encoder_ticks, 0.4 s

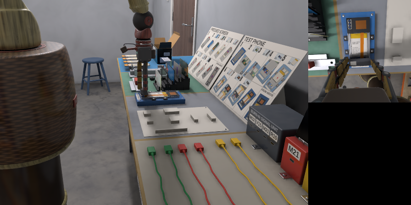R joints -28 21 47 94 0 18 25, 450 224 862, 0 0 -100, 6 -100 0, 75. Torso joints 336. Camera 377 -912 1217, 10 93 -35, 99 -10 0
1729,2288,2580,3118,2043,2254,2334,75,336

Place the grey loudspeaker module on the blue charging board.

1730,2300,2585,3111,2043,2243,2333,71,336
